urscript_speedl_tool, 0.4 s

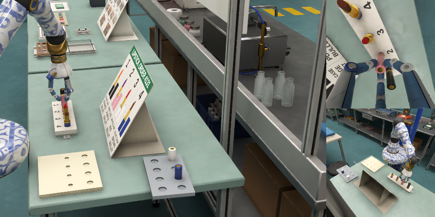R -388 796 1788, 4 100 -2, -72 4 69, 17, tips 0 -17 145, 14 9 147, -14 9 147. Base. Camera 883, 0 43 90, 100 0 0

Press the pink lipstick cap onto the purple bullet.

speedl(in_tool([0.001, 0.002, 0.022, 0.00, 0.00, 0.00]), a=5)
rq_move(251)
set_thumb([0.000, 0.000, 0.000])
set_index([0.000, 0.000, 0.000])
set_middle([0.000, 0.000, 0.000])
set_base([0.000, 0.000, 0.000])
